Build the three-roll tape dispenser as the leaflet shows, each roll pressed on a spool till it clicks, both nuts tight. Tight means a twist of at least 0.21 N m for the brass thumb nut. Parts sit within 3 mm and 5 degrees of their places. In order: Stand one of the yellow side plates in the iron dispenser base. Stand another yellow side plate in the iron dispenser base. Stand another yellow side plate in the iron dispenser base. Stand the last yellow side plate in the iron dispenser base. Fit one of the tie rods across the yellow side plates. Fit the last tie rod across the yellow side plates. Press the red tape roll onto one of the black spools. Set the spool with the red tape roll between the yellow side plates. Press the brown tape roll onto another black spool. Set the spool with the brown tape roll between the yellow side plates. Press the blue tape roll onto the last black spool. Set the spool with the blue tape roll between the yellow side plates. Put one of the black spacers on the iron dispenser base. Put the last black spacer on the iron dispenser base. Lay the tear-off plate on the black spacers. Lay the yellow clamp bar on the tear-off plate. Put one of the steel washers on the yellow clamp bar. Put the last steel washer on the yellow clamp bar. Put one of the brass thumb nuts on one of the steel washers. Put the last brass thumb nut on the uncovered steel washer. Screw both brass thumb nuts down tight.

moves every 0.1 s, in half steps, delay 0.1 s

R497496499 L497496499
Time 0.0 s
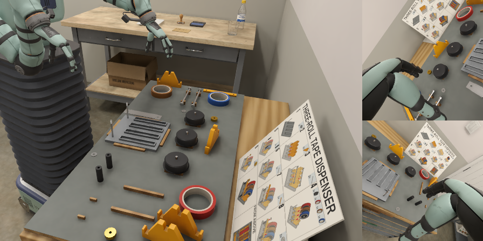C533 R416587449500600500587500450081t513490603i518589604m503590605e368603488 L484595509500600500413500550080t513510603i518411604m503410605e454568593

B502497503
B507488509
R498500497 B513476518
B519466527
B524458534
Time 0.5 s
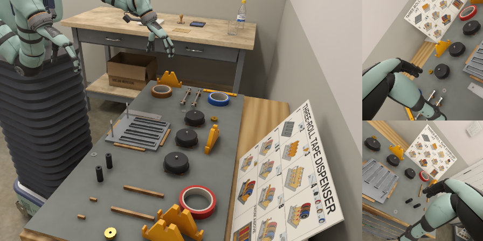C533 R420586445500600499589500454081t513490603i518589604m503590605e370603482 L485595507500600499411500546080t513510603i518411604m503410605e452568589

B528451538
B530448541
L500498504 B531448542
B529450540
B526455536
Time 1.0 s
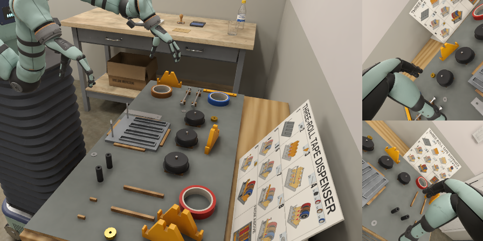C533 R436587424500600500595500467081t513490603i518589604m503590605e380603457 L491595495500600500405500533080t513510603i518411604m503410605e446568574

B522462530
B516472522
B509483513
hold
hold
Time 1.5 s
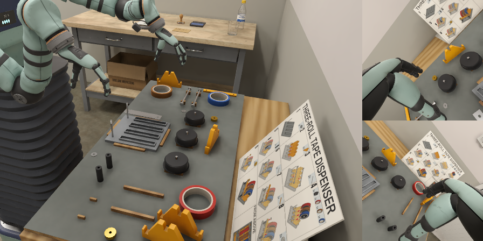C533 R447587414500600501597500476081t513490603i518589604m503590605e390603440 L495595489500600500403500524080t513510603i518411604m503410605e443568564

hold
hold
hold
L500498492
hold
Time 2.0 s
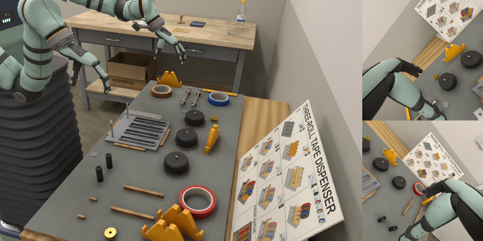C533 R446587415500600500597500476081t513490603i518589604m503590605e390603440 L495595491500600500403500524080t513510603i518411604m503410605e443568563

hold
hold
hold
R504496501498492499500
R519492501493478496500
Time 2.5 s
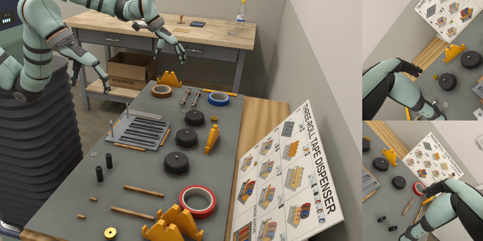C533 R446587415500600500597500476081t513490603i518589604m503590605e390603440 L495595491500600500403500524080t513510603i518411604m503410605e443568564

R534490502488460495500e506500438
R542490506484442494500e506496410
R540494509482430497500e503490386
R531502505484422501500e499478371
R517508495489420505500e490464363
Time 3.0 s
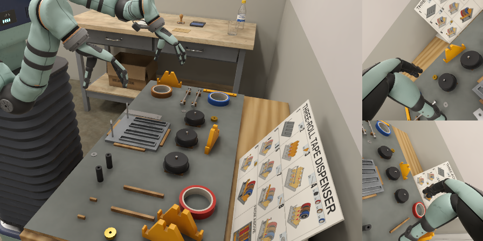C533 R457586417506599486597498526081t513490603i518589604m503590605e391602421 L495595491500600500403500524080t513510603i518411604m503410605e443568564

R502512480497424511500e482452363
R488510468504432513500e476440371
R481502458510446514500e470436386
R477492453516460512500e469434405
R476484455517472509500e469440424
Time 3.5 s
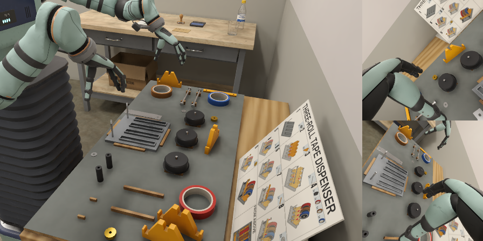C533 R457588410504599488566507575081t513490603i518589604m503590605e386588386 L495595491500600500403500524080t513510603i518411604m503410605e443568564

R480482462516484506500e473450445
R486484473511492503500e481468466
R492490488506496500500e492484486
hold
hold
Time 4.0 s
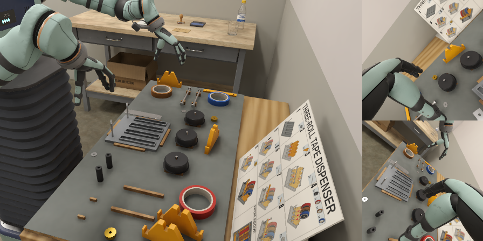C533 R453585402500600500554500584081t513490603i518589604m503590605e380577373 L495595491500600500403500524080t513510603i518411604m503410605e443568564

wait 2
R498496501
R498498501 L498498501
R498506501e495490485 L498506501e501510498
R499522502e489486470 L498522501e504526499
R498536501e490496467 L499538502e506542500
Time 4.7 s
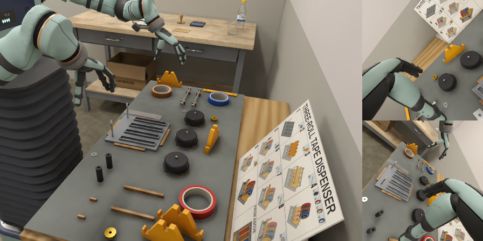C533 R453586402500600500554500584081t513490603i518589604m503590605e379576371 L495596490500600500403500524080t513510603i518411604m503410605e443569563

R500546500501500502500e492508473 L501548502e506550500
R500548500e496516478 L501548502501500502500e506550500
R498540501e497520482 L498540501e508544500
R496536501e497522484 L496536501e509542502
R496532501e500522485 L496534501e509540502
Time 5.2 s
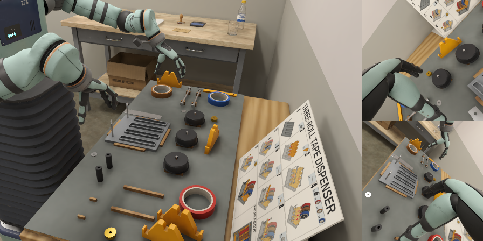C533 R453599402499600500554501584081t513490603i518589604m503590605e376578364 L495609490499600500403499524080t513510603i518411604m503410605e445581564

R497532503e502524487 L499532502e511540501
R499536502e502524487 L499534502e511542503
R498534501e502520485 L499534502e513540502
R498524501499500498500e502516485 L498524501499500498500e516534504
R497508503e501504489 L496508501e513518502
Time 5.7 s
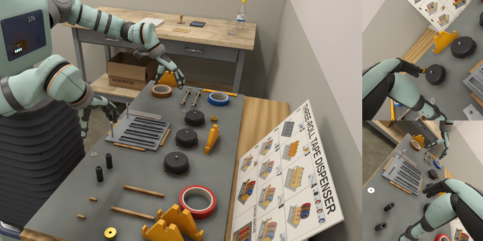C533 R453610402499600500554500584081t513490603i518589604m503590605e376584360 L495620491499600500403499524080t513510603i518411604m503410605e448593565

Re503494495
hold
R496498501
hold
hold
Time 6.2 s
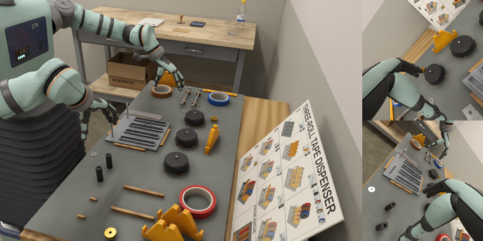C533 R453611402500600500554500584081t513490603i518589604m503590605e375584358 L495621491500600500403500524080t513510603i518411604m503410605e450595566

hold
Li501500500
Lm501500500
Li502500500m502500500
hold
hold
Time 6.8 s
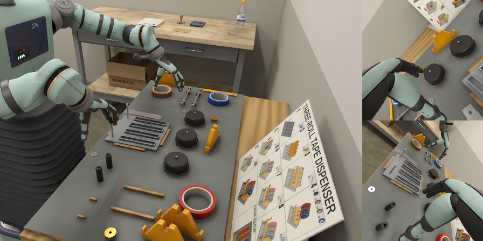C533 R453611402500600500554500584081t513490603i518589604m503590605e375584358 L495621491500600500403500524080t513510603i519411604m505410605e450595566

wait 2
L497496503i500501500
L498498513500508500500t500494501i500509501m500506500
L498502528500516500500t500489501i500514501m500512500
L497504545500524500500t500488501i500514501m500512500
L496504557500532500500t500488500i500512500m500512500
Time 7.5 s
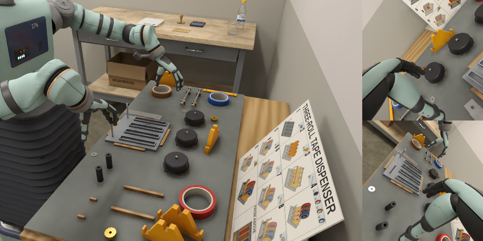C533 R453611402500600500554500584081t513490603i518589604m503590605e375584358 L495621494500600500405500533070t513503605i520422605m505418605e448595569

L498506563500536500500t500488500i500511500m500512500
L498506563498538501500t500488500i500511500m500512500
L498506563498538501500t500487500i500510500m500512500
L496506564500536500500t500490500i500505500m500505500
L496508564500536500500t500497500i500504500m500505500
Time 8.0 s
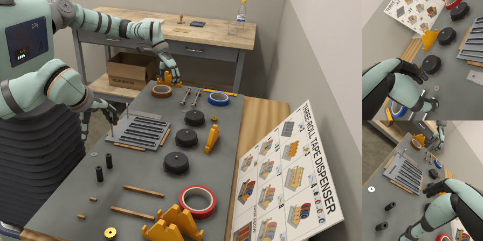C533 R453611402500600500554500584081t513490603i518589604m503590605e375584358 L494624511500600500422500563036t513486605i520438606m505436605e439595586

L498508563500538500500t500497500m500504500
L499506565502538499500t500493499i500506499m500505499
L497506566502538499500t500499500i500501500m500502500
L496508564500538500500t500499500i500499500
L498508561500538500500t500502500
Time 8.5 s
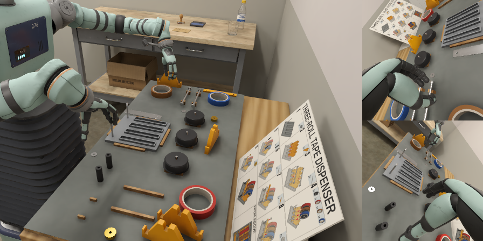C533 R453611402500600500554500584081t513490603i518589604m503590605e375584358 L494626529500600500449500586025t513480604i520442605m505441605e430592597

L498506563500538500500
L496506564502538499500
L496508562502538499500
L498506561502538501500
L498506563501538502500
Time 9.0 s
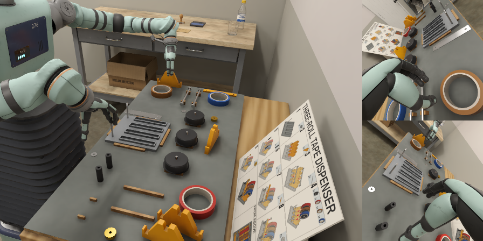C533 R453611402500600500554500584081t513490603i518589604m503590605e376584358 L494629547501600499483501599028t513481604i520440605m505440605e427592601

L498506563502538499500
L497506559502536499500
L496506556502534501500
L497508545502526501500
L497508530502518499500
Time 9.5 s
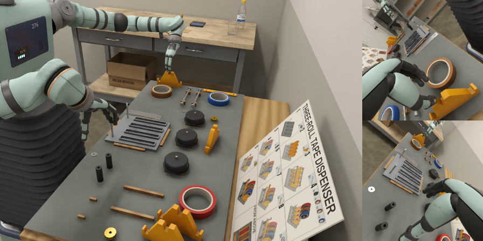C533 R453611402500600500554500584081t513490603i518589604m503590605e376584358 L493631563500600499517501599028t513481604i520440605m505440605e429590599

L498504513502510499500
L497500503
hold
hold
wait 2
L498494501
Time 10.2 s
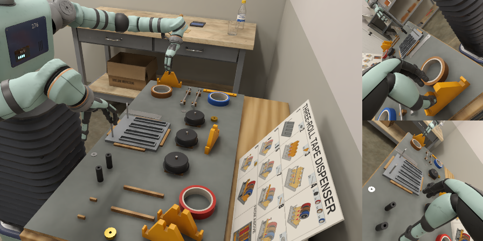C533 R453611402500600500554500584081t513490603i518589604m503590605e375584358 L493632566500600500523500597028t513481604i520440605m505440605e430590598

L496494499
hold
hold
hold
L499512498
L501528498502502499500
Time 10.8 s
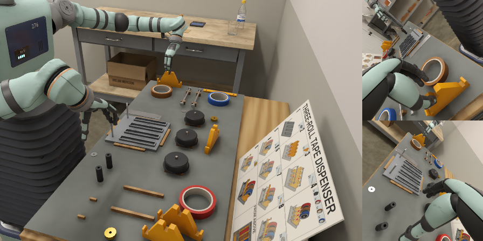C533 R453611402500600500554500584081t513490603i518589604m503590605e376584358 L493632566500600500523500597028t513481604i520440605m505440605e430590599

L502536499
L500536500500500500500
L498530501
L498522499
L498510499
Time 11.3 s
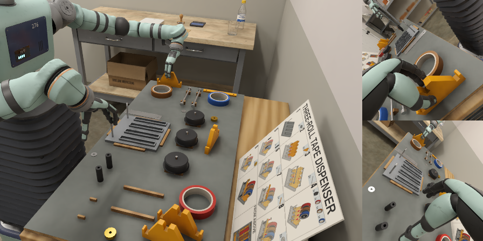C533 R453611402500600500554500584081t513490603i518589604m503590605e376584358 L494642566500600500524500597028t513481604i520440605m505440605e430595596

hold
hold
Lt500498500i500503500m500503500
Lt500495500i500506500m500505500
Lm500505500
Lt500496500i500506500m500505500
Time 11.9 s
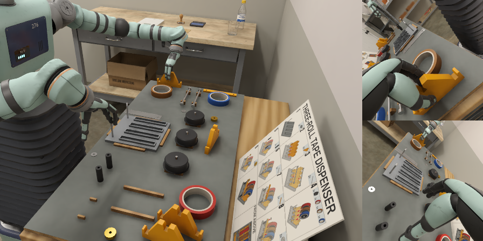C533 R453611402500600500554500584081t513490603i518589604m503590605e376584358 L494643565500600500524500597025t513480604i520442606m505442605e430596595

Lt500496500i500506500m500505500
Li500506500m500505500
Lt500497500i500506500m500505500
Lt500496500i500506500m500505500
Lt500501500i500501499m500506500
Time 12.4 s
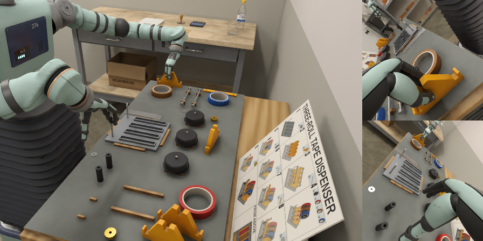C533 R453611402500600500554500584081t513490603i518589604m503590605e376584358 L494643565500600500524500597012t513475604i520450606m505450605e430596596

Lt500498499i500503499m500501499
Lt500492498i499505498m500502498
Lt501486496i499506498m500503497
Lt501485496i498507498m500505498
hold
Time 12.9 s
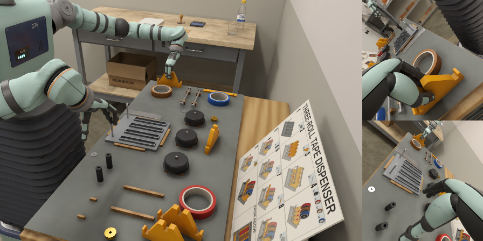C533 R453611402500600500554500584081t513490603i518589604m503590605e376584358 L494643565500600500524500597010t513475604i520452606m506452605e430596596

L498494501
L498480501t501488496i499508497m499506497
L497464497
L495452483
L491446463502500499500
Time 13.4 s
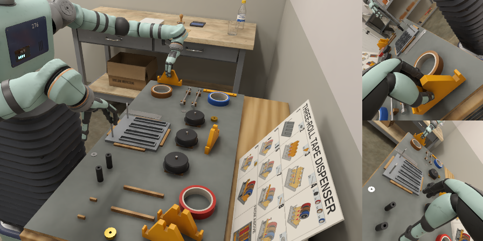C533 R453611402500600500554500584081t513490603i518589604m503590605e376584358 L494640565500600500523500597009t512474604i520453606m506452605e430594596

L485462436501500498500
L480484412501500498500
L479494402503500497500
L480496399t503487497i498506498e517524472
L480496399501500498500e521526466
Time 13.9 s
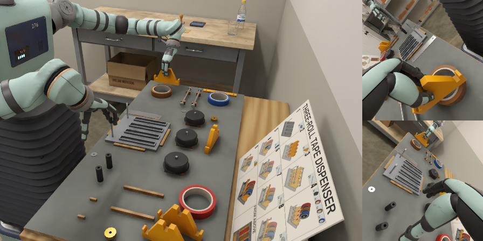C533 R453611402500600500554500584081t513490603i518589604m503590605e376584358 L490632547502600503523496597009t512474604i521453606m505452605e431593596

L478496400503500497500
L478496400501500496500
L478496400501500496500
L478496400501500498500
L479496402501500498500
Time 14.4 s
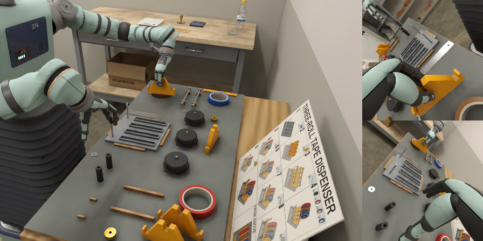C533 R453611402500600500554500584081t513490603i518589604m503590605e376584358 L485632519505600506523493597009t513474605i520452606m505452605e438598586

L479496402503500495500
L479496402
L479496402501500498500e526512425
L479496402503502497500e524512420
L479496402503502495500
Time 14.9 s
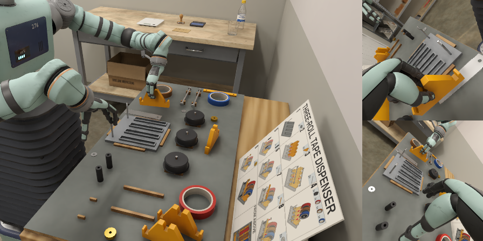C533 R453611402500600500554500584081t513490603i518589604m503590605e376584358 L480632491507599509523490597009t513474605i520452606m505452605e446601569

L479498402501500496500
L481496401501498496500
L480496406501500496500
L481496416501500498500
L485498429501500498500
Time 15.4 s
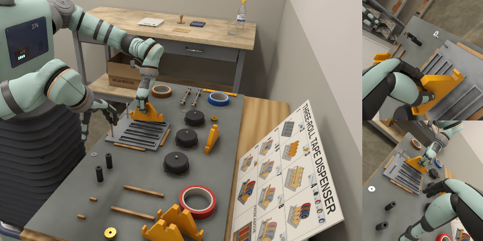C533 R453612402500600500554500584081t513490603i518589604m503590605e375584358 L475632464511599512523486596009t513474605i520452606m505452605e451600546

L490506459t501487496i498508497m500505498
L496516487
L500512500
hold
L499496502499500498500
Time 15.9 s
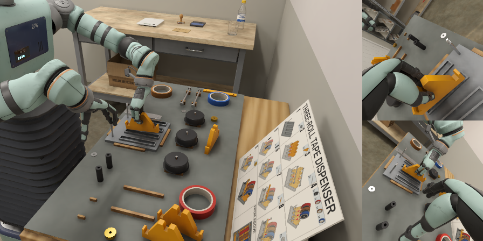C533 R453612402500600500554500584081t513490603i518589604m503590605e376584358 L473635453512598513523485596009t513474605i520452606m506452605e451600536

hold
hold
hold
hold
L497496505
L498496507
